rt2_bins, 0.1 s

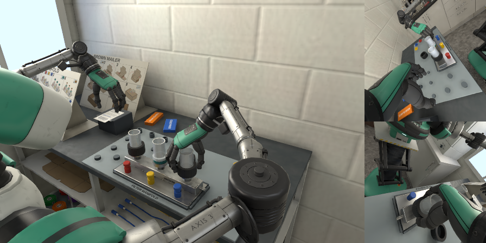R 498 -66 95, 0 0 -100, -69 73 0, 56, tips 15 11 125, 21 82 126, 4 81 126, -12 80 122, -28 80 109. L 530 316 187, 1 1 -100, -20 98 0, 70, tips 15 -4 125, 21 -89 125, 4 -90 126, -13 -90 122, -27 -90 109. Base. Camera -6 -434 564, 71 54 -45, 59 -80 -2

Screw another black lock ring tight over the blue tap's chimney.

0 128 128 128 128 128 104 145 128 131 128 128 130 128 128 126 128 128 128 128 128 130 128 128 128 128 128 128 128 70 128 128 128 128 128 128 128 128 128 128 128 128 128 128 128 128 128 128
